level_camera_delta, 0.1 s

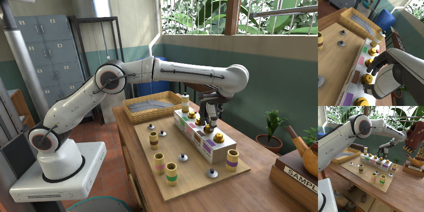R 205 432 696, 1 100 0, -16 0 99, 39, tips 21 37 176, 33 96 179, 9 97 178, -14 58 94, -30 56 84. Base. Camera 568, -3 42 91, 100 7 0

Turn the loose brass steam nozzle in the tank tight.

R500500501500500501501t500500500i500501500r500500500l500500500 B500500500
